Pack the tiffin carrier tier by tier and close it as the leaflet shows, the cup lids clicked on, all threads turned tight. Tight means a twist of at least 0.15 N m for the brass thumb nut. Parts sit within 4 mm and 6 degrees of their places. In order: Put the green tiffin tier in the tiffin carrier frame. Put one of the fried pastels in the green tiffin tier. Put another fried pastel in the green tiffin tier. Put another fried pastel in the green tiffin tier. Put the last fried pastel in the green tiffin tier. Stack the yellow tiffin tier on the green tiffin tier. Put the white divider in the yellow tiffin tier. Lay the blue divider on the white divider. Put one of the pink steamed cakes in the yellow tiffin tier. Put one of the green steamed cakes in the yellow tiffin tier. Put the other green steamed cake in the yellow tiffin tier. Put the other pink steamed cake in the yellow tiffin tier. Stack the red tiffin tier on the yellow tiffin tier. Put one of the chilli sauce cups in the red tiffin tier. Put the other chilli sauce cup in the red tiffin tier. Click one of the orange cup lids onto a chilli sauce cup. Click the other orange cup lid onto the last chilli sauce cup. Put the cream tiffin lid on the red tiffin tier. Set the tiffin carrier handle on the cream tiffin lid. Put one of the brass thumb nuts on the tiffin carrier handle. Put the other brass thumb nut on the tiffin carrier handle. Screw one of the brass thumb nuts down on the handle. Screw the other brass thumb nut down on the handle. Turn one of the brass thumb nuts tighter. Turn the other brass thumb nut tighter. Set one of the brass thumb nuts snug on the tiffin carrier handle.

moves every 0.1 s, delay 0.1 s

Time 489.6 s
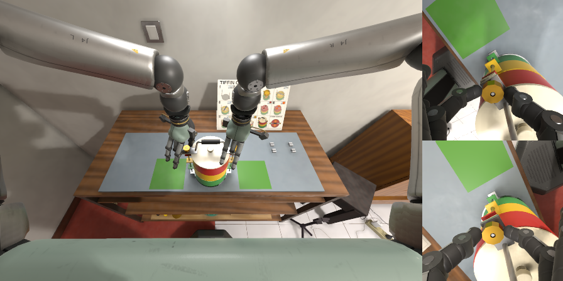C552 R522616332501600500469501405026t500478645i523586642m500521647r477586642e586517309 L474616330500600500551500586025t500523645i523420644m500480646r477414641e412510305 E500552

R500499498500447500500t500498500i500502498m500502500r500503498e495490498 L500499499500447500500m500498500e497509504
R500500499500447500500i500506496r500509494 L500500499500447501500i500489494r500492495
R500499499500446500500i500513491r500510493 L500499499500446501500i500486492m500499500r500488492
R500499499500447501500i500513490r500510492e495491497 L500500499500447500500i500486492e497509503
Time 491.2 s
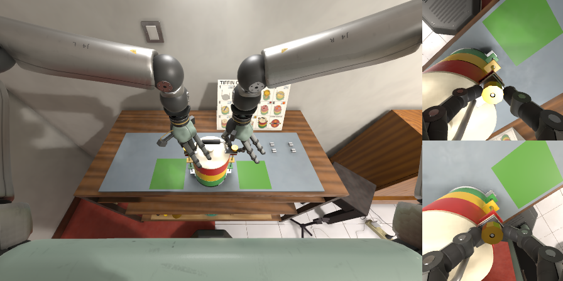C552 R522616332501600500585499447024t500478645i523603629m500519647r477597634e583510307 L474616330500600500428500570023t500521646i523401632m500480647r477398629e409517308 E500552

R500500498501521500500t500508498i500496503m500487495r500502499 L501500498500520500500t500491496i500501500m500513495r500505505
R500499499500535500500t500513495i500493506m500483492r500498502e502506502 L501500499500535500500t500487495i500504503m500518493r500506505e505494499
R500499499500547500500t500513496i500494505m500484493r500495504 L500499499500548500500i500506504r500506505
R500499499500553500500t500513496i500494505m500483493r500493505 L500498499500553500500t500487496i500504503r500508506
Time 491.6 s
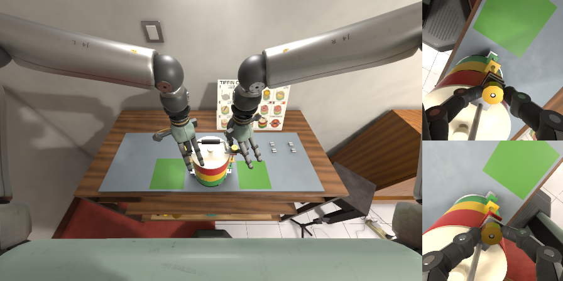C552 R522616332501600500556500417021t500479645i523598633m500517646r477597634e584511307 L474616330500600500462500593020t500520645i523406636m500482646r477403634e409516307 E500552

R500499499500555500500i500494505r500494504e503509504 L501499499500555500500i500502502e506491498
R500499499500555500500i500493505m500482493r500496503 L501499499500555500500r500503502
R500499498500555499500r500495503 L500498498500555500500
R500499499500556499500 L500499498500555500500i500501500r500499499e506491497
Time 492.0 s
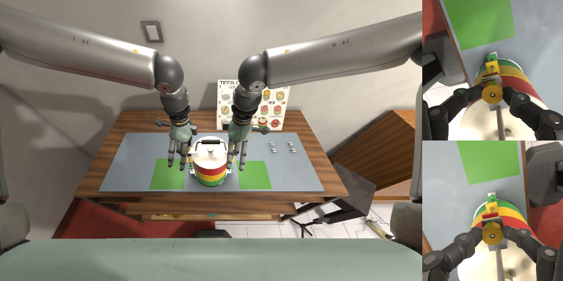C552 R522616332500600500479500402021t500479645i523590639m500518647r477591639e586515308 L474616330500600500541500591020t500520645i523410640m500482646r477412641e411512306 E500552

R500499499500552500500 L501499498500552500500
R501499499500532500500t500511496r500497502 L500499498500532500500i500503502m500517493r500498499
R501499499500512500500r500496502e498499500 L500499498500512500500i500506503
hold
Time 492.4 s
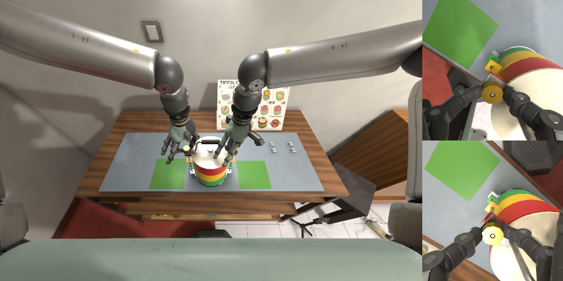C552 R522616332500600500427500432021t500480645i523586642m500518647r477586642e588519310 L474616330500600500585500552020t500520645i523412640m500482646r477414642e413509304 E500552

hold
R500499499500496500500t500508497i500502499m500485494 L500499499500497500500t500491496m500513495
R500499499500492500500t500503499i500501500m500495498r500501500 L500499499500492500500t500497499i500499500m500505499r500501500
R500499499501483500500t500499500m500501500 L500499498500483500500t500501500i500498499m500499500
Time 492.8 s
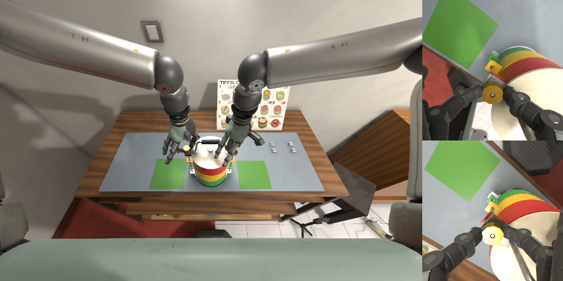C552 R522616332500600500429500430021t500480645i523586642m500518647r477582643e587518309 L474616330500600500584500554021t500520645i523418643m500482646r477412641e413509304 E500552

R500499499501473500500 L500499498500473500500
R500499498500461500500t500499500 L500499499500461500500t500501500m500499500e499505503
R500499498500451500500t500499500m500501500 L500499499500452500500
R500499499500447500500t500497500i500502499m500503500r500501499 L500499499501447500500t500503500m500498500r500495497
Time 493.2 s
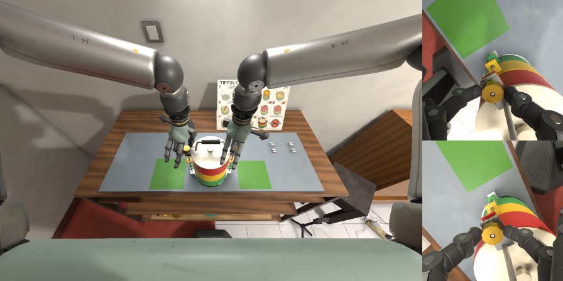C552 R522616332500600500469500405025t500478645i523585643m500520647r477583643e586517309 L474616330500600499550501586025t500522645i523416642m500479647r477418644e412511305 E500552

R500500499500447501500t500496500e495491497 L500500499501446500500t500503500m500497500
R500499499500447501500t500497500 L500500499500447500500
R500499499500446501500t500499500i500508495r500510494 L500499499500446500500i500492495m500499500r500494496e499508503
R500499499501446500500i500510492r500512492 L500499499500446500500i500487492r500489492
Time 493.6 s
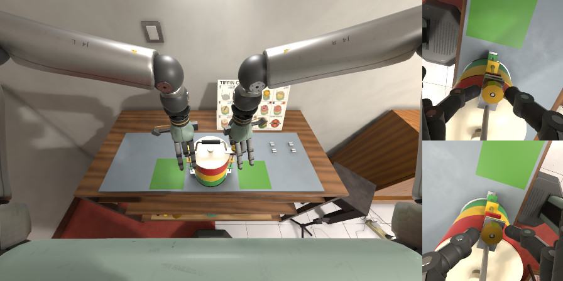C552 R522616332500600500546500411031t500475645i523587641m500523647r477584642e585513307 L474616330500600500473500596030t500525645i523416642m500477647r477416643e410515307 E500552

R500499499501450500500i500508494r500514490 L500499499500450500500i500487491r500490493
R500499499500469500500i500511491r500509493 L500499498500469500500i500490492r500484488
R500500499500489500500i500511491r500508494 L500499498500489501500r500487490
Li500492493
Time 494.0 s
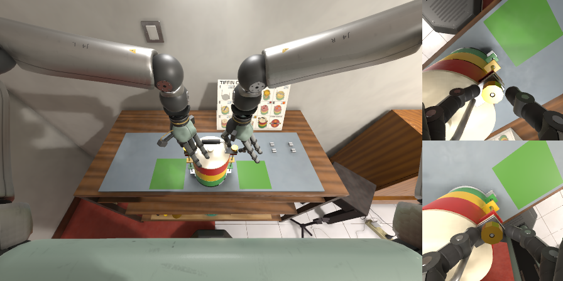C552 R522616332501600500587500451031t500475645i523595636m500523647r477598633e583510307 L474616330500600500425500566031t500525645i523404635m500477647r477406636e408518308 E500552

Ri500507494r500503497 L501499499500500500500
Rt500501500i500503497m500497499 Lt500497500i500495495m500502500r500497497
R500499498500501500500t500505500i500502498m500494499 L500500499500501500500t500494500i500498498m500506500
R500499499500502500500 L500500498500503500500t500494500
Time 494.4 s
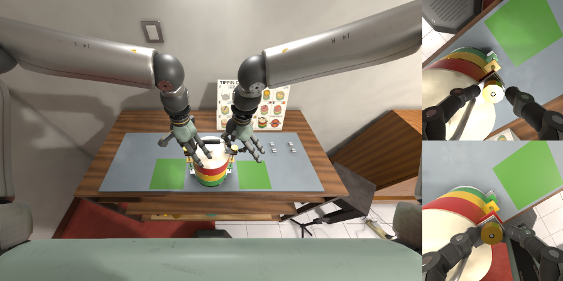C552 R522616332500600500587500451029t500475645i523602630m500522647r477602630e583510307 L474616330500600500424500565029t500524645i523399631m500478647r477399630e408518308 E500552

R500499499500504500500t500505500m500495500 L500500498500505500500t500494500m500506500
R500499499500507500500t500501499m500498499e499501501 L500499498500507500500t500497499m500504499
R500499499500513500500t500505498i500497502m500491497r500497503 L500499498500512500500t500492497i500499499m500511496r500503503
R500499499500521500500t500510497i500494505m500484494r500494505 L501500499500520500500t500488495i500503502m500517493r500506505e503495499
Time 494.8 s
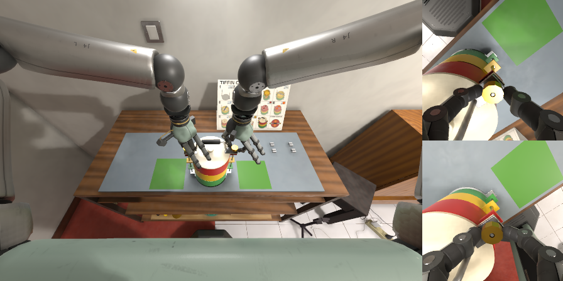C552 R522616332501600500583500444024t500478645i523602629m500519647r477602629e583510306 L474616330500600499431500572023t500521646i523400632m500481647r477397629e409518308 E500552

R500499498500535500500t500511496i500494505m500482493e503505502 L500500499500535500500t500487494i500506505m500518492
R500499498500547500500t500507498i500494505m500488496r500494505 L500499499500548500500t500487495i500506505r500506505
R500499498500553500500t500506498i500494505m500490496r500494505 L500499499500554499500i500504503r500506505
R500499499500556500500t500507498i500493505m500489496r500493505e503510504 L500498499500555499500t500488496i500504502m500517493r500507505e504491497
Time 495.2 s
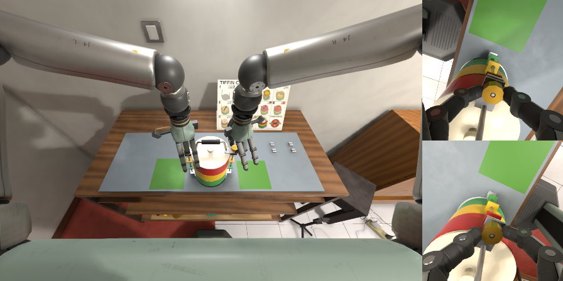C552 R522616332500600500539500408022t500478645i523595635m500518646r477596635e585512307 L474616330500600500481500598021t500520645i523407637m500482646r477404635e410515307 E500552

R500499499500555499500t500508497i500493504m500487495r500493505 L500498499500554500500i500503502r500507505
R500499499500555499500t500509497i500493504m500485494 L501499499500555500500i500503502
R500499499500555500500t500510496i500493504m500483493r500495503e502509503 L500499499500555500500i500505503r500505503e506491497
R500499499500551500500i500493504r500497502 L500498499500552500500i500504502
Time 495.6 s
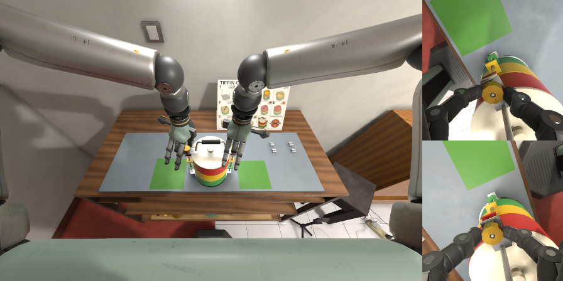C552 R522616332500600500459500409022t500479644i523587640m500518646r477589640e587517309 L474617330500600499559501581021t500520645i523411640m500482646r477411640e412511306 E500552

R500499499500532500500i500493504 L500498499500533500500
R500499499500512500500r500498501 Li500503501r500503502
Rt500508498i500496502m500485495r500499500 Li500504502r500503502
Rt500509497m500484494 Li500505502
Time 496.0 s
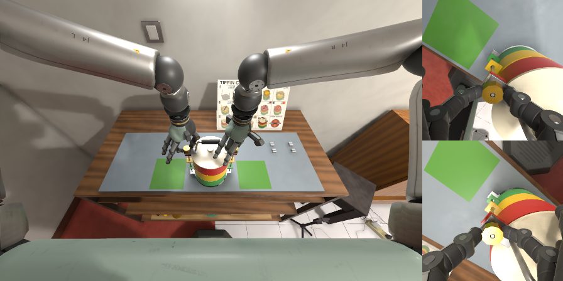C552 R522616332500600500427500432022t500479644i523580644m500518646r477585642e588519309 L474616330500600499586501552021t500520645i523416642m500482646r477415642e413509305 E500552

Rt500508498m500485495r500498501 Li500505502r500500499
Rt500504499m500491497r500496502
Rt500503499i500500499m500493497 L501498499i500502501r500500499
Ri500502499r500498501 Lr500504502
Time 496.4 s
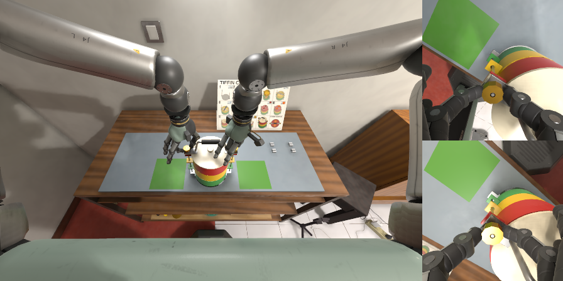C552 R522616332500600500427500432023t500479645i523578645m500519646r477582643e588519309 L474616330500600499585501552021t500520645i523421645m500482646r477416642e413509305 E500552

Ri500503498 Lr500506503
Rm500492498
hold
hold
R500499499500497500500t500502500m500496499 L500498499500498500500t500494498m500509497
